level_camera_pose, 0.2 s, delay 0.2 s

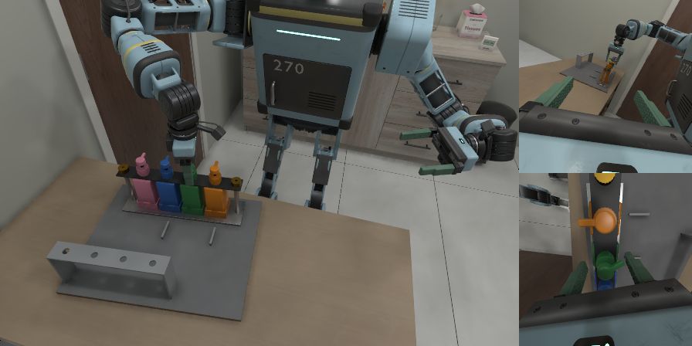R -166 598 639, 0 100 0, 9 0 -100, 68. L 389 508 622, -99 7 -9, -9 -8 99, 110. Base. Camera 1560, 2 69 73, 100 -3 0
R459650410500600500509500400068 L597627405401507491491492599110 B500500500

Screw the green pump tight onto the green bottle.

R459650410500600500582500443068
